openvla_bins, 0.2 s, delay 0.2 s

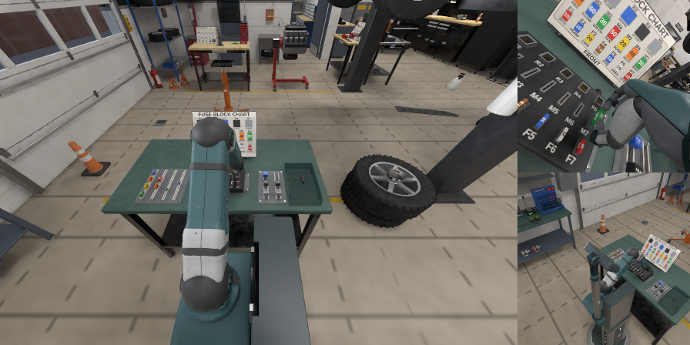R -118 9 1007, 0 68 73, 3 -73 68, 14, tips 17 26 107, 17 65 108, 7 44 64. Base. Head -90 47. Camera 817, 0 -69 -73

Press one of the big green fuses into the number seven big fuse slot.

128 131 131 128 128 128 0 128 129 127 128 127 127 128 128 128 128 128 128 128 128
